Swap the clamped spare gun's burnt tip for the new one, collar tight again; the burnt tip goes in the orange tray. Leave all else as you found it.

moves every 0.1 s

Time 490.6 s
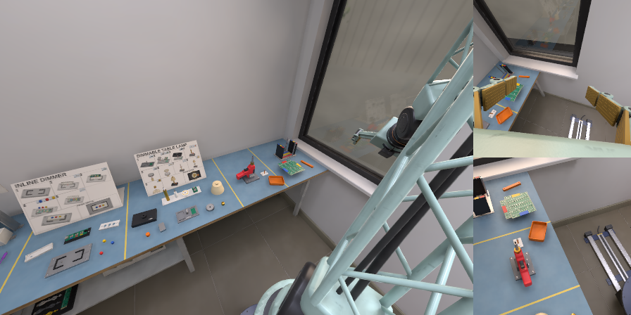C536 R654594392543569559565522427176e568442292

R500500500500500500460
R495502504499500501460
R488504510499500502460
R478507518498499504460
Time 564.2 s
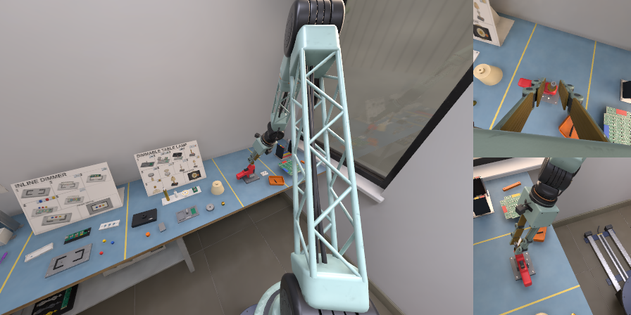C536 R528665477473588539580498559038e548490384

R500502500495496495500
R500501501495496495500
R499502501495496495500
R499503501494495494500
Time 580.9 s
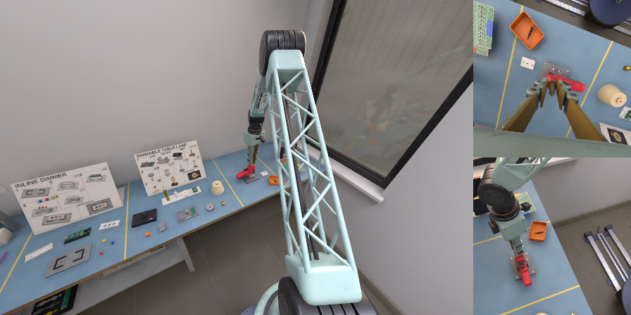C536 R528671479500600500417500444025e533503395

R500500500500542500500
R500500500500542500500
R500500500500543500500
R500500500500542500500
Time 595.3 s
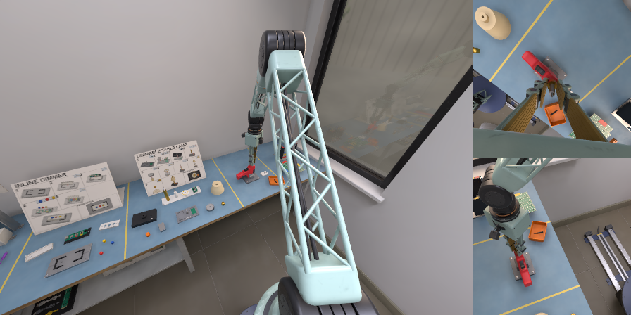C536 R528672479500600500553500585026e533504395

R500500500500542500500
R500500500500542500500
R500500500500539500500
R500500500500532500500
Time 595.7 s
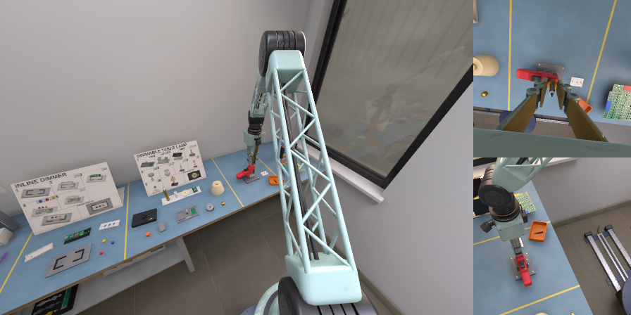C536 R528672479500600500588500547026e533504395

R500500500500521500500
hold
hold
R500500500500501500514
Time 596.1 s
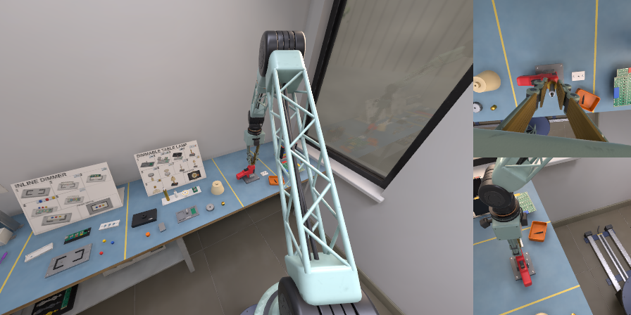C536 R528672479500600500597500524026e533504395

hold
hold
hold
hold
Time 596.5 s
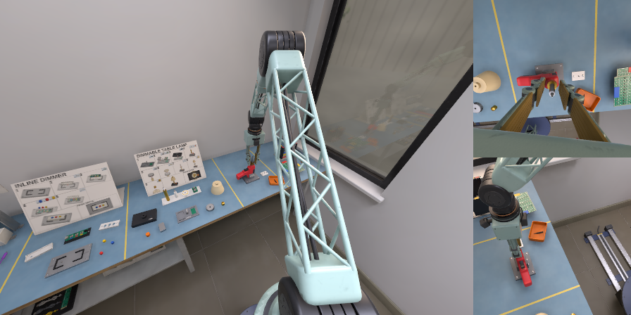C536 R528672479500600500597500524040e533504395

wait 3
R500492500502499501500
R500483500505497502540
R500472500508495503540
R500466501509494504540
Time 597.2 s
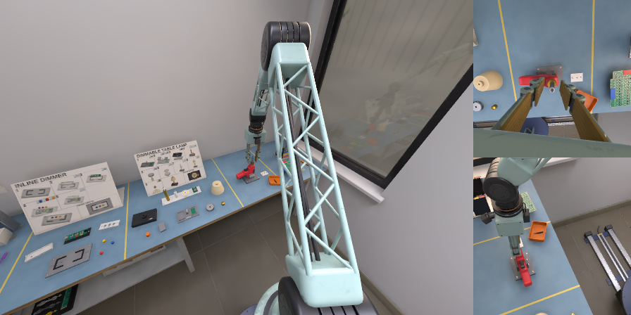C536 R528665479498600506596500527052e534497390

R500460500511493505540
R500455499512492506540
R500453495513492507540
R500453491513492507540
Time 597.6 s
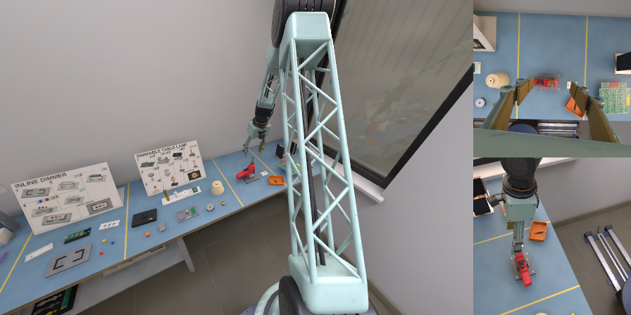C536 R528648478489597522593502538109e538482376

R501461485511493506540
R501474481509494505540
R501485479507494504538
R501487477507495504500
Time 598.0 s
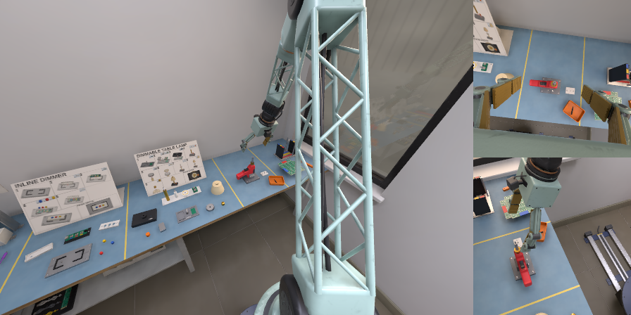C536 R528635471481591535589501546166e543470362

R500487477506495504500
R501490478506495504500
R501492478505495504500
R501492481505496503500
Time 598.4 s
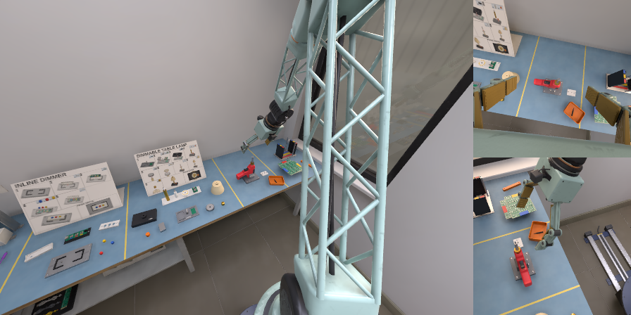C536 R529631461474587543585500552176e546464353

R501494484504497503500
R501497490503498502500
hold
R499501500
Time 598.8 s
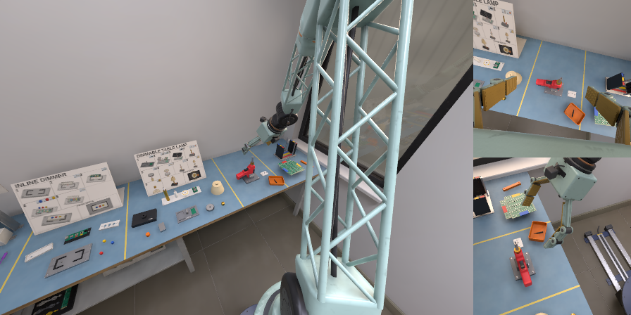C536 R529629457471583547584499554176e548461350

hold
hold
hold
hold
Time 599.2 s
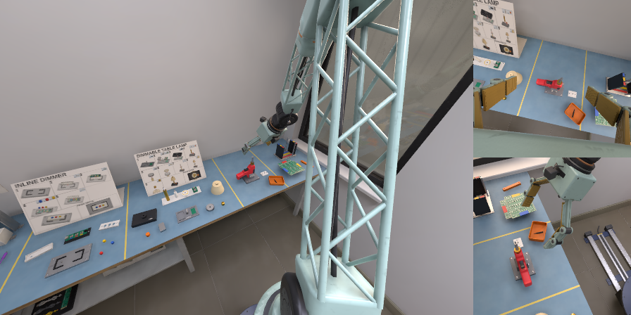C536 R529629457471584546584500554176e548462350

hold
hold
hold
hold
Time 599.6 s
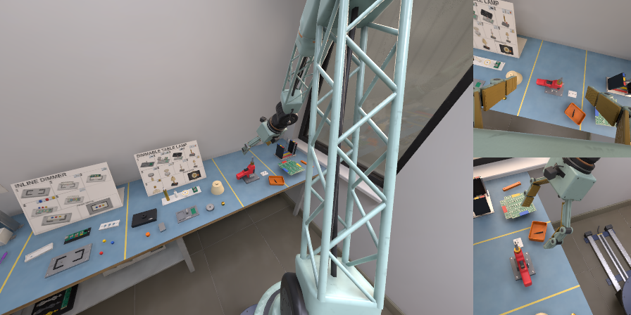C536 R529629457471584546584500554176e548462350

hold
hold
hold
hold
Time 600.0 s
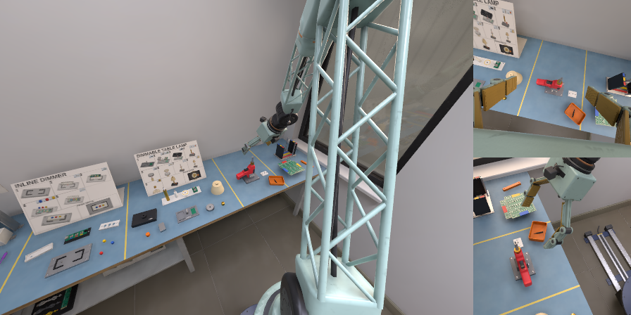C536 R529629457471584546584500554176e548462350

done
